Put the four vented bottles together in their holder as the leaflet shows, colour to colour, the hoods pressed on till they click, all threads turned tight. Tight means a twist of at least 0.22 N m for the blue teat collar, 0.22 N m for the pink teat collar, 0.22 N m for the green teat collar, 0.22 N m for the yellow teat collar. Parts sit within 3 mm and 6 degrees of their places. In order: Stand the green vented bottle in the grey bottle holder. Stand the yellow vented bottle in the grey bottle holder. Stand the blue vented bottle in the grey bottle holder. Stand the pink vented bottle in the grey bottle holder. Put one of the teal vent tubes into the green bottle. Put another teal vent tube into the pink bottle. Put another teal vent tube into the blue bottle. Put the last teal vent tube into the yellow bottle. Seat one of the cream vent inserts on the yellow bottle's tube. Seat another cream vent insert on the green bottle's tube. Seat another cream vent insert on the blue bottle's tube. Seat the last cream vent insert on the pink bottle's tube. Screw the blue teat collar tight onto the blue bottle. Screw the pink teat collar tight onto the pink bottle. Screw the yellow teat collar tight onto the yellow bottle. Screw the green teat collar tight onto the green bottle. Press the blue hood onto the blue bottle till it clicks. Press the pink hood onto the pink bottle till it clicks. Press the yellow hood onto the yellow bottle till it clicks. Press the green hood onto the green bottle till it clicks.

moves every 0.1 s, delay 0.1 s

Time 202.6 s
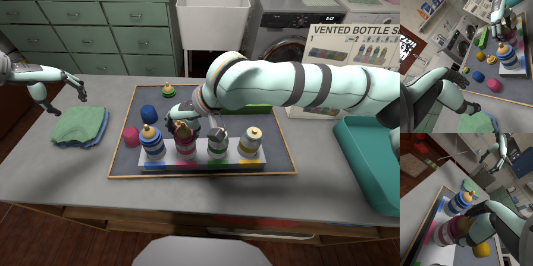C554 R487587312499600501411499546043t512512605i518568605m503569605e582548298 L422569320500600500437501422046t512490605i518432605m503431605e369519241 E503545

R501505499500555500500
R501505500500551500500
R501504500500531500500
R501504499500511499500
hold
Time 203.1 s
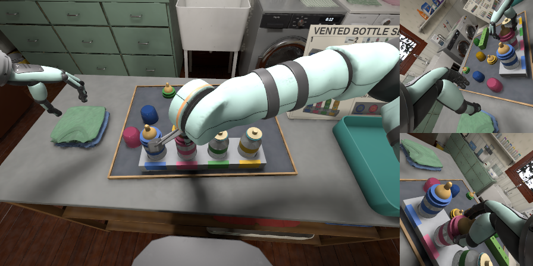C554 R487588313499600501470498596043t511512604i518568605m503569605e569535301 L422569321501600500437501422046t512490605i518432605m503431605e370519241 E503545

R502504500
hold
hold
R501500499t504533490i499478495m500488497
R501496499500497500500t506541484i499472492m500485496
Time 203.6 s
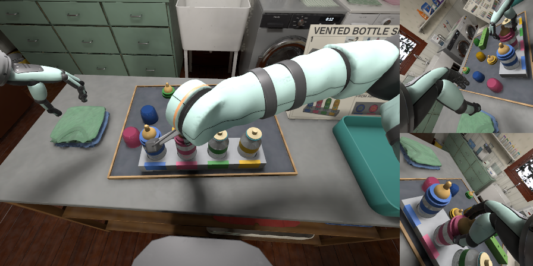C554 R487588313500600501471499596043t512512604i518568605m503569605e567534301 L422569320500600500437501422046t512490605i518432605m503431605e369519241 E503545

R501496499500477501500t506542483i499471492m500484496
R502496498499457501500t506543483i499470491m501482496
R503497498500448500500
R502498499501446501500i500469491
R501499499500446501500t504543482
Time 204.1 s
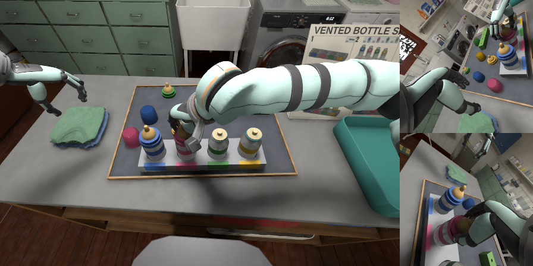C554 R487587312500600501419500559043t514513605i516568605m502568605e579543299 L422569320500600500437501422046t512490605i518432605m503431605e369519240 E503545

R501499500499446501500e500524499
R501498500499446501500
R501498500499446500500
R501498499500446500500
R500499499500449501500
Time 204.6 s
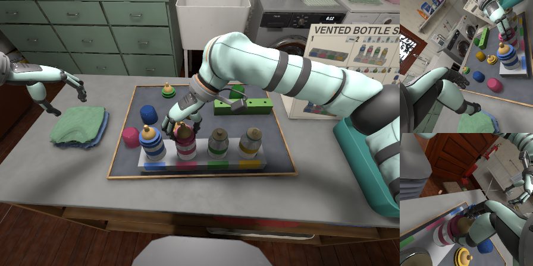C554 R487587312499600500408499460042t513513605i518568605m503569606e577554299 L422569320500600500437500422046t512490605i518432605m503431605e369519239 E503545

R500503499500469500500
R501506499500493499500
R502505498500521499500t503543483m501482495
R502505499500544499500
R502505500500554499500
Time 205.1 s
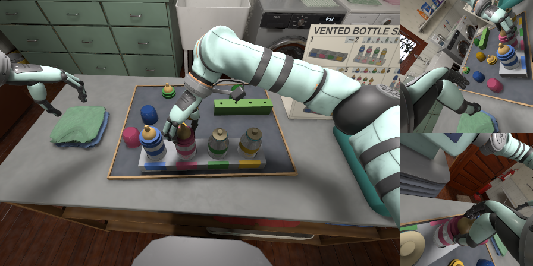C554 R487588312498600499415498447042t512513604i518567606m503569606e570555301 L422569320500600500437501422046t512490605i518432605m503431605e370519240 E503545

R502505500500555499500e528492493
R501505499500554499500e518486495
R501505499500554499500e507481499
R502505499500555500500
R502505499500555500500
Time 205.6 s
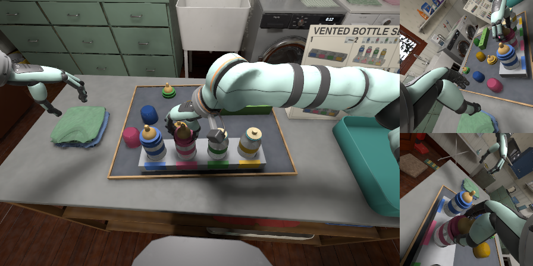C554 R487588312499600501411499546042t511513604i518567605m503569605e582548298 L422569320500600500437501422046t512490605i518432605m503431605e369519241 E503545

R501505499499555499500
R501504500499551499500
R502500499500531499500
R502497499500507499500
R502496499500480500500
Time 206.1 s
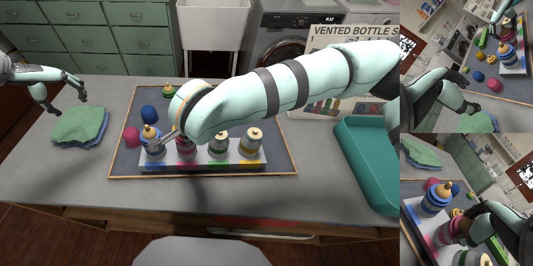C554 R487588312500600501470499595042t511513604i518567606m503569605e569534301 L422569320501600500437501422046t512490605i518432605m503431605e370519240 E503545

R502497498500457500500
R503498498500447500500
R502498498500446501500
R501498499500446501500e514526495
R501498500500446501500
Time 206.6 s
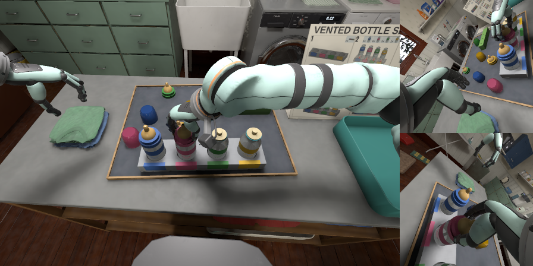C554 R487587312500600501409500541042t511513604i518567606m503569606e581546298 L422569320500600500437501422046t512490605i518432605m503431605e369519239 E503545

R501498500499446500500
R501498500499446500500
R500498499499446500500
R500499499500450500500t507543482i499470491m501482495
R500502499500469501500
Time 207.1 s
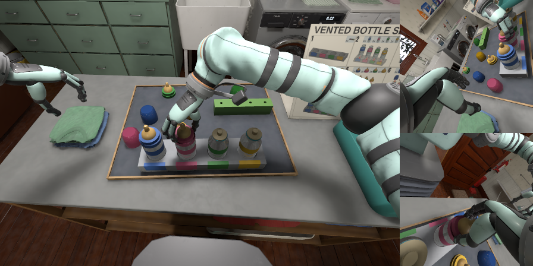C554 R487587312499600499418499443042t511513604i518567606m503569606e573554300 L422569320500600500437500422046t512490605i518432605m503431605e369519239 E503545

R501506499500493500500
R502505498501521499500
R502505498500544498500
R502505499500553499500e534500492
R502506500500555500500e529493492
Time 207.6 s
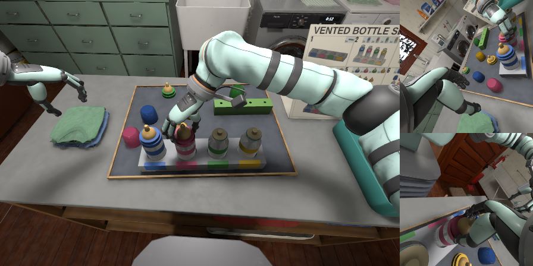C554 R487588312499600500406499466042t510513604i520567605m504569605e574555300 L422569320500600500437501422046t512490605i518432605m503431605e369519240 E503545

R502505499500555500500e519484495
R501505499500554499500e506480499
R501506499500554499500
R502506499500555499500
R501505499499555499500
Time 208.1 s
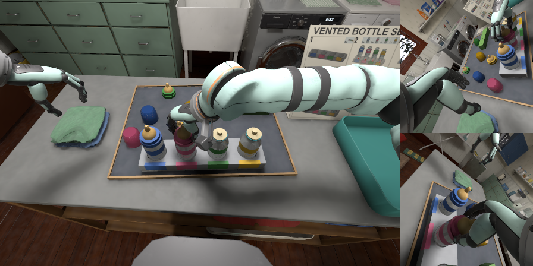C554 R487588313499600501423498563042t511513604i520567605m504569605e581546299 L422569321500600500437501422046t512490605i518432605m503431605e369519241 E503545

R501504499499551500500
R502500499500532500500
R502497498500507499500
R502496498500479499500
R502497498500457500500
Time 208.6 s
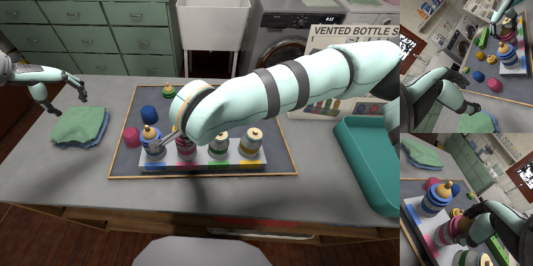C554 R487588312500600501464499593042t511513604i520567606m504569605e569534300 L422569320501600500437500422046t512490605i518432605m503431605e370519240 E503545

R503498498500448500500
R502498499500446500500
R501498499500446501500e514525495
R501498500499446501500
R501498500499446500500
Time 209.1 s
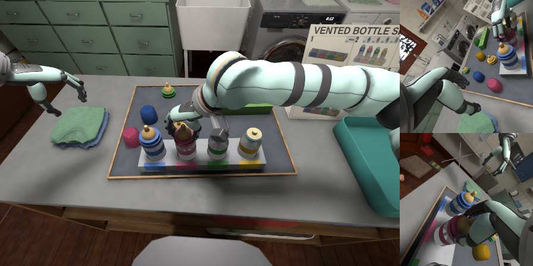C554 R487588312500600501402499521042t512513604i520567606m504569605e583548297 L422569320501600500437501422046t512490605i518432605m503431605e369519240 E503545

R500499499500450501500
R501503499500469501500
R501506499
R499509501t504543482
R498512503500504499500
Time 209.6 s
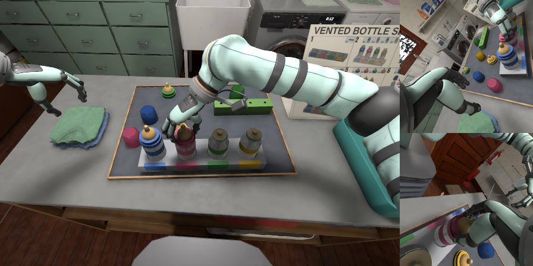C554 R487588312498600500407498464042t512513604i520567605m504569605e576555299 L422569320500600500437501422046t512490605i518432605m503431605e369519240 E503545

R499513503500523499500t505544482
R499514503500544498500e519497495
R500514503499553499500e516492496
R501514502499554500500e507488499
R501513502500554499500e493487503
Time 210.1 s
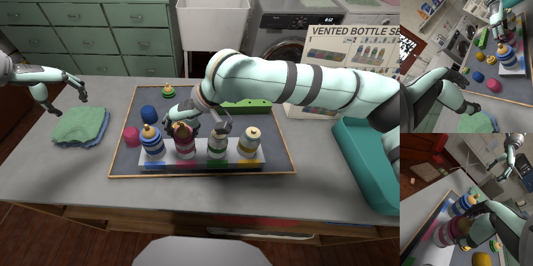C553 R486589314499600500404499527042t510512604i520565605m504568605e581551299 L422569321500600501437501422046t512490605i518432605m503431605e369520242 E503545

R500513503500555499500
R500513502499555499500
R501513502499552499500
R502513502500533499500
hold
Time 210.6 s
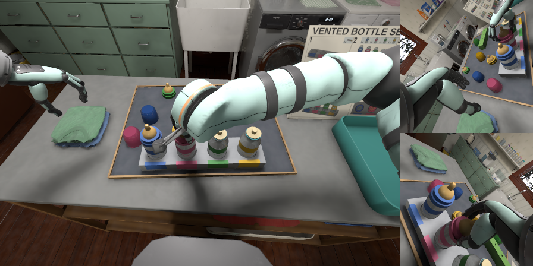C553 R485589314498600502467497594041t502513603i521564605m505569605e570539302 L422569321500600500437501422046t512490605i518432605m503431605e369520242 E503545

hold
R504512502t515543484i496474492
R503511502t511533491i496480495m499486497
R503506499t504512499i498493499m499495499
R504500497t500499500i500501500m500501500
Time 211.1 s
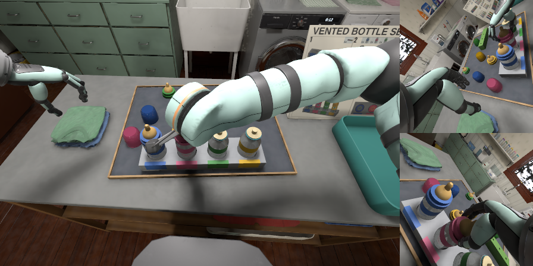C553 R486589314499600503470497595041t501513603i522564605m505569605e567536302 L422569321500600500437501422046t512490605i518432605m503431605e369520242 E503545

R504499497t500499500i500501500m500501500
Rt499498499i500502500m500502500
R501499497499501500500t499498499i500502500m500503500
Rt502494500i499505500m500506500
R501497499500497500500t506489501i498512500m499512500
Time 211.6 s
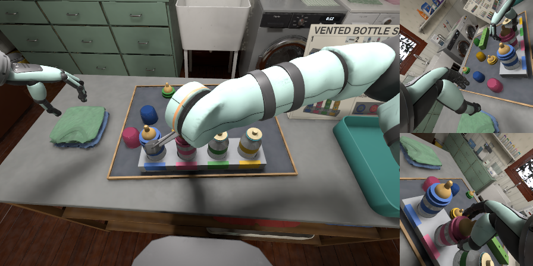C554 R486588312500600501471499596047t501510602i522568605m505572605e567535301 L422569320500600500437501422046t512490605i518432605m503431605e369519240 E503545

R501495500500492500500t509490502i497515500
R501492499500487501500t508495501i497509500m499505500
R501488499500483501500t506499501i498500500m499499500
R501485499500481500500t504501500m499497500
R501483500500481500500i499497500m499496500
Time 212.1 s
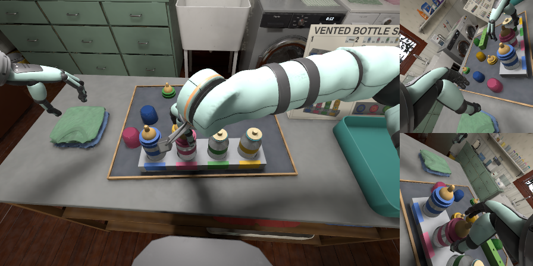C554 R486584312499600501451499587067t510500604i518580605m504581605e572537300 L422569320500600500437501422046t512490605i518432605m503431605e369519240 E503545

R500481502500481500500
R499482505500481500500t501500500
R498485510500481500500
R497490514500482500500
R496498516500482500500
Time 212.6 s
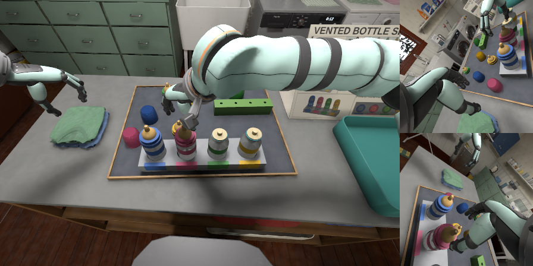C554 R485576316500600501423499563064t512501604i518578605m503578605e578538299 L422569320500600500437501422046t512490605i518432605m503431605e369519240 E503545

R496504517500481501500
R497508516500481501500
R497510514500481500500
R497511513501481500500
R498513513501481500500
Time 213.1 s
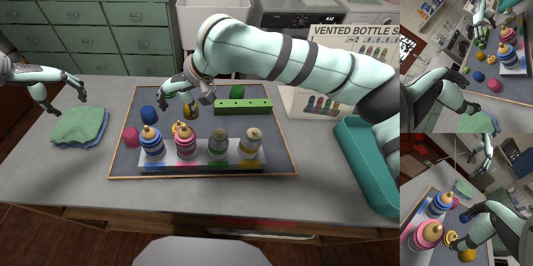C554 R483580325499600500405500531064t513501604i518578605m503578605e575547300 L422569320500600500437500422046t512490605i518432605m503431605e369519240 E503545

R498514512501481500500
R497514511501481500500
R498514511500481500500
R498514510500481500500
R498516509501482500500
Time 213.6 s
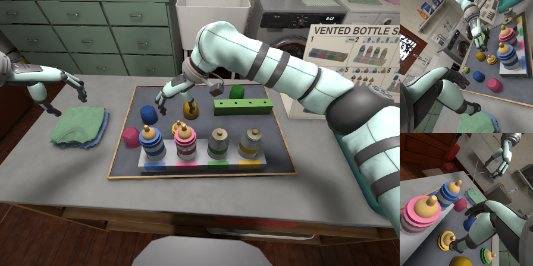C554 R481588332500600499400500495064t513501604i518578605m503578605e568556301 L422569320500600500437500422046t512490605i518432605m503431605e369519240 E503545

R498516509501482500500
R498516508501481500500
R499516506501481500500
R500513504501481500500
R500511503501482500500
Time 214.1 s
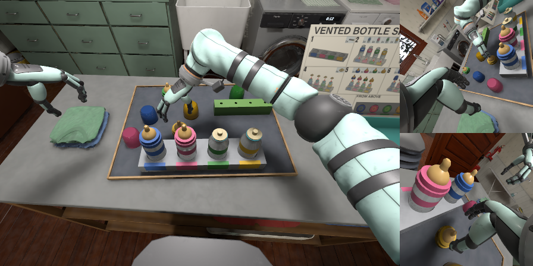C554 R480598337499600499409499459064t513501604i518578605m503578605e555561300 L422569320500600500437500422046t512490605i518432605m503431605e370519239 E503545

R500508501501485500500
R500504499501489499500
R501501499500494499500
R502499499500498500500
hold
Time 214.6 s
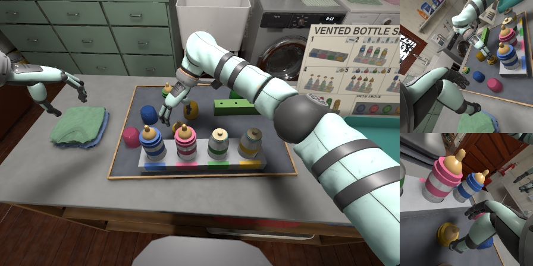C554 R479602338500600499420499440064t513501604i518578605m503578605e544560299 L422569320500600500437500422046t512490605i518432605m503431605e370519239 E503545

hold
R501512499
R501525499501501499500
R501527499
R501524498
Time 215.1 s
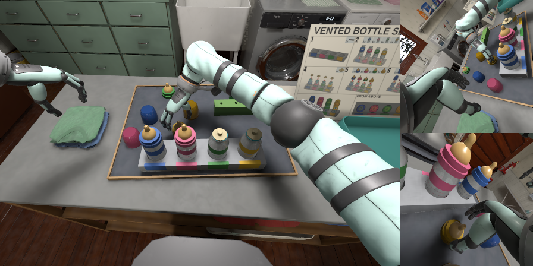C554 R479609338500600500419500441064t513501604i518578605m503578605e543563299 L422569320500600500437500422046t512490605i518432605m503431605e370519240 E503545

R501516498
R501508498
R501502498
hold
hold
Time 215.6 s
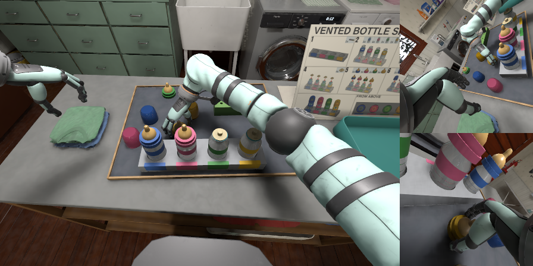C554 R479616338500600500419501441064t513501604i518578605m503578605e541567297 L422569320500600500437500422046t512490605i518432605m503431605e370519239 E503545

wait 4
Rt500508500i500493500m500494500
R502498498t500513500i500488500m500489500
Rt500514500i500487500m500488500
R501498498t500507500i500493500
Ri500498500m500501500
Rt501507500i500498500
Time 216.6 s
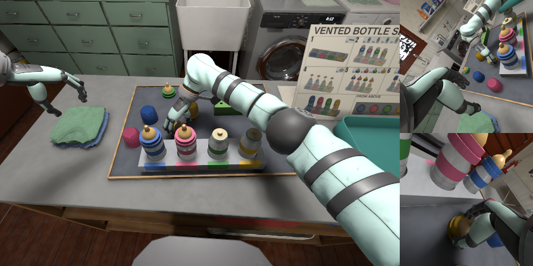C554 R479615338500600500419501441047t513509604i518568605m503568605e541567298 L422569320500600500437501422046t512490605i518432605m503431605e370519240 E503545

R501497498t501511500i500494500m500499500
R501494498500502500500t501511499i500493499m500497499
R502488498500505500500t500511499i500491499m500495499
R503480498500507500500t500512498i499490499m501494499
R506472497500509501500t500514498i499490499
R510465495500510501500t501515498i499489499
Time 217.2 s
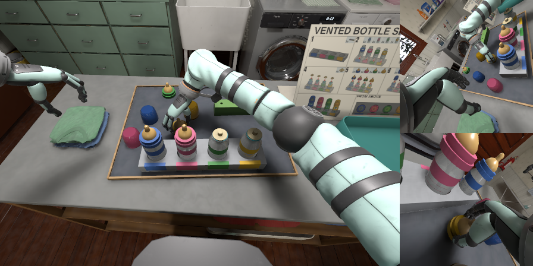C554 R480611338501600500415501447045t513511605i518568605m503569605e546566298 L422569320501600500437501422046t512490605i518432605m503431605e370519239 E503545

R516460491500510500500t501516498
R522458488500510500500t501517497i499488498m500494499
R528460485499510501500
R534464483499510501500e545484497
R537468482499510500500
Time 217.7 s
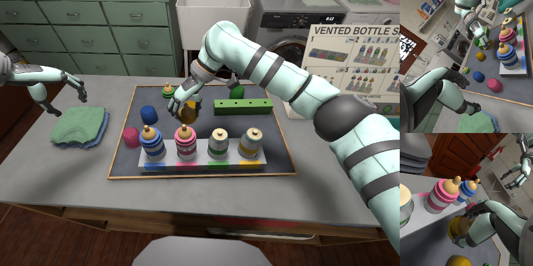C554 R489590333500600501407501464044t512511604i518567605m503568605e567560300 L422569320501600500437501422046t512490605i518432605m503431605e370519239 E503545

R539472481499510500500
R541476480499510500500
R543479479498509500500
R544484479498509500500
R545489478499510500500
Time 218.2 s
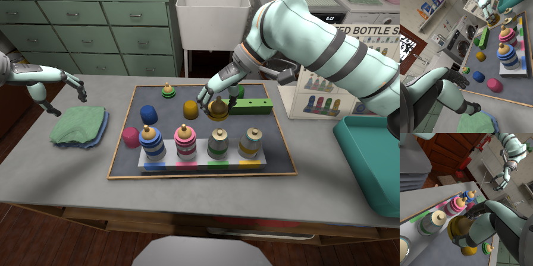C554 R511576323500600501401500483044t512511604i518567605m503568605e593552292 L422569320501600500437501422046t512490605i518432605m503431605e369519239 E503545

R542495479499510500500
R536503483499510500500
R525508489499509500500
R513510494499507499500
R505507497499504499500
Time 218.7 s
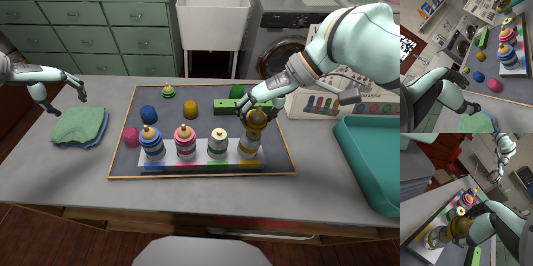C554 R530576314499600501400499503044t512511604i518567605m503568605e613550277 L422569320500600500437501422046t512490605i518432605m503431605e369519240 E503545

R502503499
hold
hold
hold
hold
hold
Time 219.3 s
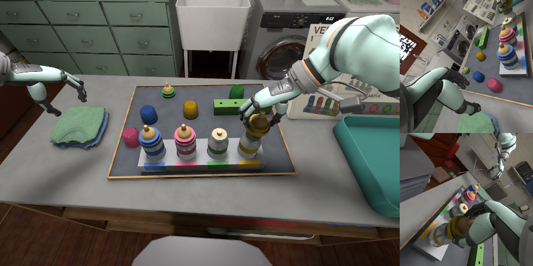C554 R532578313500600500400500506044t512511604i518567605m503568605e614551275 L422569320500600500437500422046t512490605i518432605m503431605e369519240 E503545

R500499500
hold
R500499499
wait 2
R503503498501501508500
R506507497502501516500
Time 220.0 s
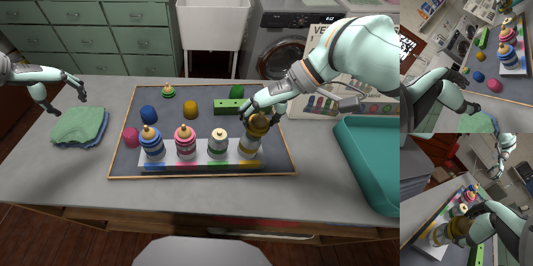C554 R532578313500600500400500506044t512511604i518567605m503568605e614551275 L422569320500600500437500422046t512490605i518432605m503431605e369519240 E503545

R507509497502500518500
R506509498501500516500
R504508499500500509500
R501506499500500503500
R499505499
